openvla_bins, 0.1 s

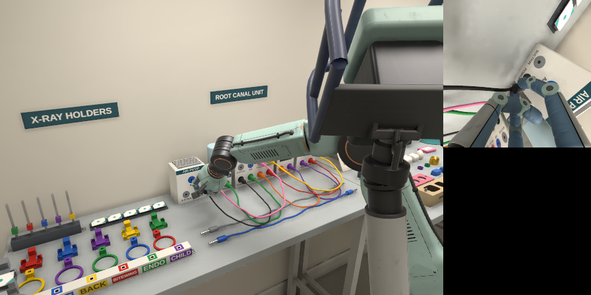R -56 149 998, -27 53 81, -37 -83 42, 20, tips 0 28 101, 13 2 145, -12 2 145. Base. Camera 553, -2 -93 -36

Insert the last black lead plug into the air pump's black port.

126 131 131 133 128 132 9 128 128 128 128 128 128 128 128 128 128 128 128
